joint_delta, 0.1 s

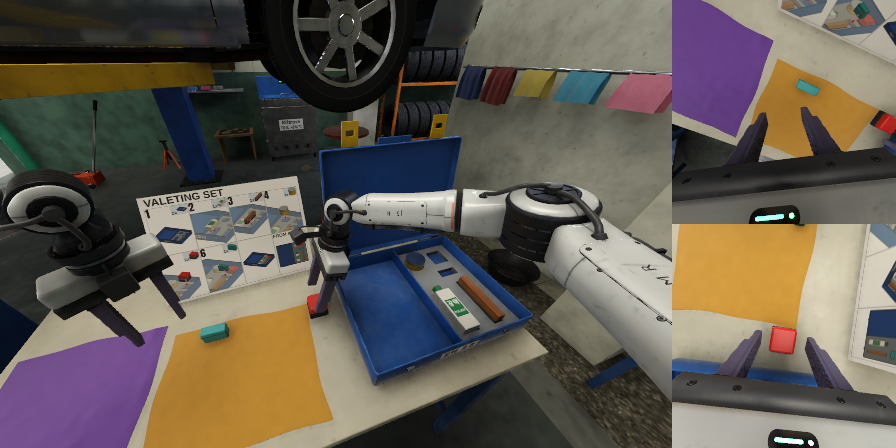R joints 89 16 -104 73 -75 66 -47, 519 -8 68, -5 26 -96, 99 17 0, 74. L joints 114 59 -114 113 -80 82 -88, 418 279 168, 0 0 -100, 66 -75 0, 56. Torso joints 372. Base. Camera 157 -12 556, 80 -11 -59, -13 -99 0

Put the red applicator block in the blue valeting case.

R479496493491487481495500 B500500500
